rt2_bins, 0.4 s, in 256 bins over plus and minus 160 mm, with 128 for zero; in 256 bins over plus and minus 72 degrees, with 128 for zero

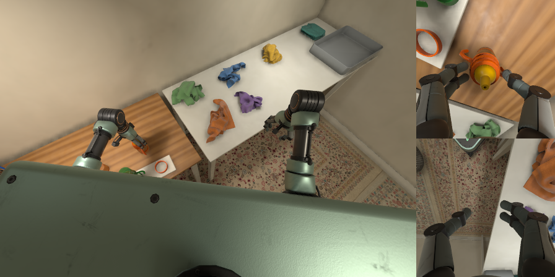R 469 -245 247, 7 2 -100, 64 77 6, 51, tips 0 -35 145, 12 34 146, -12 34 146. L 402 417 114, 1 0 -100, 41 91 0, 59, tips 0 38 145, 12 -38 146, -12 -38 146. Base. Camera 115 9 874, 42 5 -91, 12 -99 0

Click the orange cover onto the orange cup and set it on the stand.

0 128 128 128 128 128 128 151 128 128 128 128 128 128 128 128 128 114 144 148 126 129 131 122 128 128 128 128 128 128 128 127 128 128 128 128
